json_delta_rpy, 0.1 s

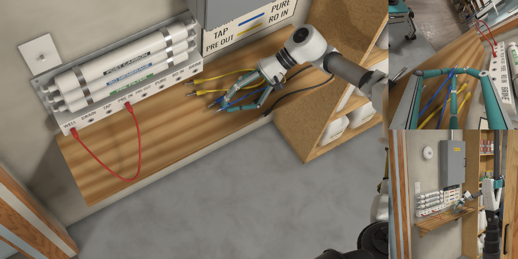R 610 -254 823, 5 81 -59, 88 24 40, 10, tips 0 -13 199, 7 4 198, -11 8 200. Base. Camera 61 162 2092, 37 -21 -90, -49 -87 0

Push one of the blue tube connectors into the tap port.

{"arm": {"position": {"x": 2.1, "y": 16.5, "z": 4.9}, "rotation": {"roll": 0.0, "pitch": 0.0, "yaw": -1.0}, "grip": 0.00}}
